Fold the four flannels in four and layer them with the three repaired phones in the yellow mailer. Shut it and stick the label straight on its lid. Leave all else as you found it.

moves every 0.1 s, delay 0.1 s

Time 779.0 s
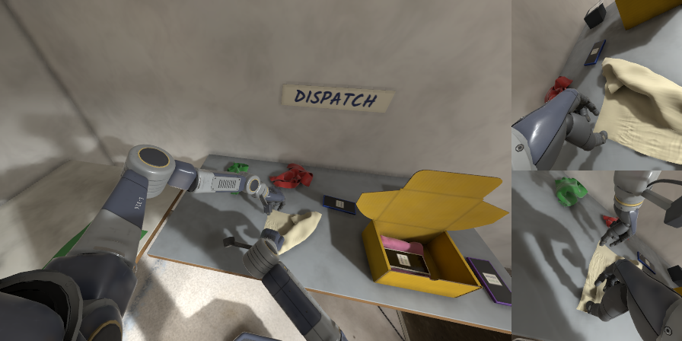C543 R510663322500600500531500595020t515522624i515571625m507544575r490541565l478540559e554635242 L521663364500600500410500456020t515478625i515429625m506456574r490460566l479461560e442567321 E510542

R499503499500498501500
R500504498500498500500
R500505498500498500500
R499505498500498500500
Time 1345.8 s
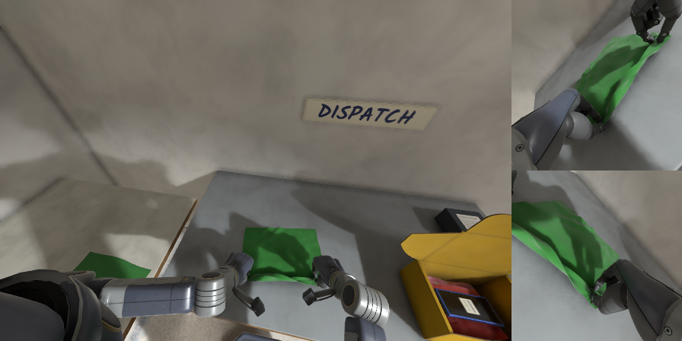C542 R552667301500600500491500600000t516540622i517556624m507545563r490543556l478542551e533628203 L493666301500600500459500409000t515462625i517447626m506455563r490457556l478458551e403611273 E510542

R501500497501500500500t500486502i499512502m500499507r500498507l501498506e505500495 Lt500504499i499493500m500501509r500502506l501502505
R501500497t500482502i499516502m500499510r500498506e504500495 L500499498t500510499i498488499m500500508
R500500496t499482502i498515502 Lt500511500i498487499m500500506r500501505
R499501496t499485501i499511500m500500505r500500502 L500498498t500508500m500501504l500500502
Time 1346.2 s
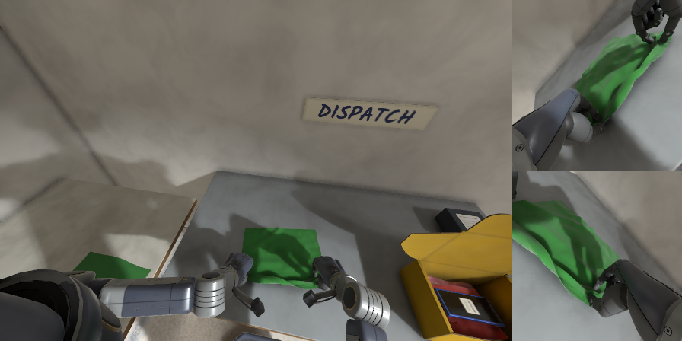C542 R552667300500600500491500600012t516528624i516567625m507544570r490541562l479540556e535628201 L492666301500600500459500409004t515467624i516440625m506456571r490459561l478460555e402611273 E510542

R499501496t499489500i499507500r500500502l500500502 L500497499t500503500i499496500m500501503r500500502l500500502
R500501495r500500502 L501495499r500500502
R500501495i500499500m500500501r500500502 L501492499r500500502l500500502
R500501496t501500500r500500502l500499502 L502489499500502500500i500501500r500500502
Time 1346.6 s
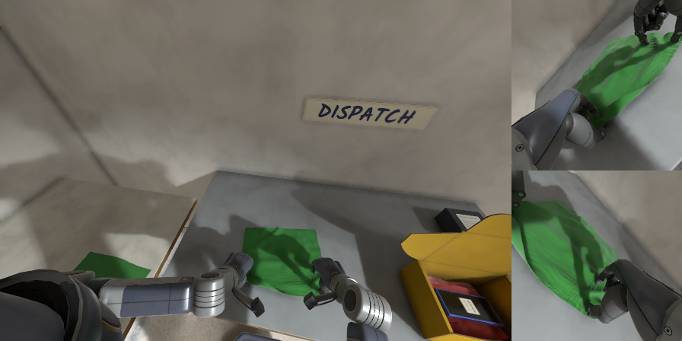C542 R552667298500600500491500600028t514517624i515576626m507544574r490541564l479540558e534627200 L492664300500600500459500409012t515472624i515434625m506457574r490460564l478460557e402611273 E510542

R499501496t501508500i501494499m500500499r500500501l501500500 L504486501500504500500t500499500r500500502
Rt501513499i501490498m500500497r500500497l500500498 L505484503500505500500
Rt501514498i501490498r500500497l501500497 L505486504500505500500l501501501
R500501498t501511498i501492499m500500497r500500497l501500497 L505489503500504500500
